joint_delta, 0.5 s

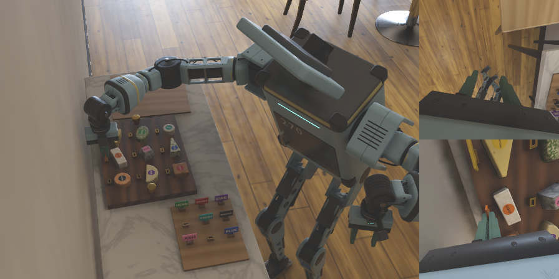R joints 104 53 -77 58 -98 91 125, 587 -508 68, 0 0 -100, -86 51 0, 3. L joints -27 92 67 132 102 -101 -98, 328 392 182, 0 0 -100, 59 -81 0, 48. Torso joints 427. Base. Camera 1306 750 1441, -52 -52 -68, -72 70 1

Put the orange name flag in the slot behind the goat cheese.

R491499499498500490499513 B500500500
